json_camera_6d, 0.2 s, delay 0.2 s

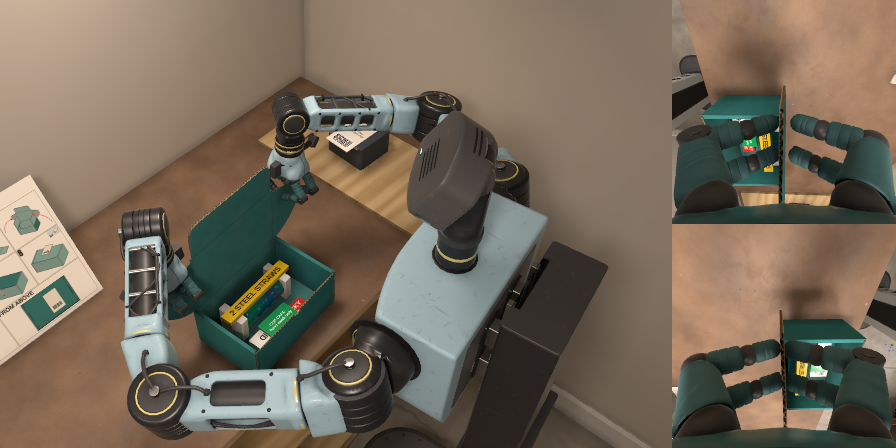R -104 -56 1549, -7 72 69, 80 45 -39, 1, tips 19 -10 105, 19 7 104, -19 7 104, -19 -8 104. L -309 144 1366, 4 62 79, -80 -46 40, 9, tips 19 13 108, 19 -12 108, -19 -12 108, -19 12 108. Base. Camera 1311, 2 -67 -74
{"right": {"position": [-0.104, -0.056, 1.549], "rotation": [0.597, -0.527, 0.605, 0.799, 0.454, -0.394], "gripper": 0.001, "thumb": [0.019, -0.010, 0.105], "index": [0.019, 0.007, 0.104], "middle": [-0.019, 0.007, 0.104], "ring": [-0.019, -0.008, 0.104]}, "left": {"position": [-0.309, 0.144, 1.366], "rotation": [-0.604, 0.641, -0.474, -0.796, -0.458, 0.395], "gripper": 0.009, "thumb": [0.019, 0.013, 0.108], "index": [0.019, -0.012, 0.108], "middle": [-0.019, -0.012, 0.108], "ring": [-0.019, 0.012, 0.108]}, "base": [0.000, 0.000, 0.000]}

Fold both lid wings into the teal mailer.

{"right": {"position": [-0.104, -0.056, 1.549], "rotation": [0.597, -0.527, 0.605, 0.800, 0.454, -0.393], "gripper": 0.000, "thumb": [0.019, -0.009, 0.105], "index": [0.019, 0.005, 0.104], "middle": [-0.019, 0.005, 0.104], "ring": [-0.019, -0.004, 0.104]}, "left": {"position": [-0.309, 0.143, 1.366], "rotation": [-0.604, 0.641, -0.474, -0.796, -0.458, 0.395], "gripper": 0.005, "thumb": [0.019, 0.011, 0.108], "index": [0.019, -0.010, 0.108], "middle": [-0.019, -0.010, 0.108], "ring": [-0.019, 0.010, 0.108]}, "base": [0.000, 0.000, 0.000]}
